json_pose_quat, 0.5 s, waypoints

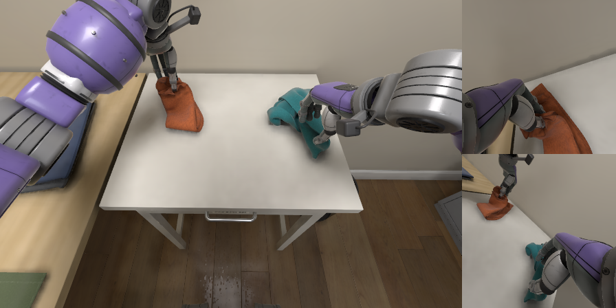R 472 -171 881, 9 2 -100, 96 26 9, 43, tips 15 18 124, 21 76 126, 4 75 125, -13 76 121. L 648 152 859, -21 -8 -97, -91 -35 22, 1, tips 12 -34 125, 21 -49 125, 6 -51 126, -13 -47 122. Base. Head 0 56. Camera 180 0 1216, 56 0 -83, 0 -100 0
{"right": {"position": [0.472, -0.171, 0.881], "rotation": [0.029, 0.607, 0.793, 0.036], "gripper": 0.043, "thumb": [0.015, 0.018, 0.124], "index": [0.021, 0.076, 0.126], "middle": [0.004, 0.075, 0.125], "ring": [-0.013, 0.076, 0.121]}, "left": {"position": [0.648, 0.152, 0.859], "rotation": [0.093, 0.820, -0.561, -0.063], "gripper": 0.001, "thumb": [0.012, -0.034, 0.125], "index": [0.021, -0.049, 0.125], "middle": [0.006, -0.051, 0.126], "ring": [-0.013, -0.047, 0.122]}, "base": [0.000, 0.000, 0.000], "head": [0.000, 0.980]}

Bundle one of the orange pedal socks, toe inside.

{"right": {"thumb": [0.015, 0.017, 0.124], "middle": [0.004, 0.076, 0.125], "ring": [-0.012, 0.076, 0.121]}, "left": {"position": [0.673, 0.162, 0.814], "rotation": [0.108, 0.820, -0.558, -0.072], "gripper": 0.000, "thumb": [0.020, -0.074, 0.106], "index": [0.018, -0.027, 0.115], "middle": [0.005, -0.040, 0.120]}, "head": [-0.001, 0.980]}
